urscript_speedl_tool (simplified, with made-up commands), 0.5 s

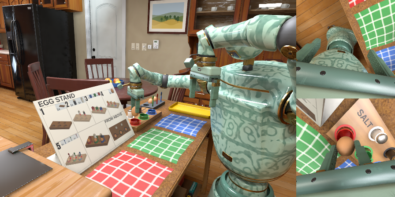R -58 356 1015, 0 100 0, -51 0 86, 40. L 203 189 681, 0 100 0, -37 0 93, 110. Base. Camera 1252, 1 28 96, 100 -4 0

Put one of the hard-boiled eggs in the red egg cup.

right: speedl(in_tool([0.002, -0.002, 0.035, 0.00, 0.00, 0.00]), a=5)
right: rq_move(167)
left: speedl(in_tool([0.000, 0.000, 0.000, 0.00, 0.00, 0.00]), a=5)
left: rq_move(0)
set_base([0.000, 0.000, 0.000])
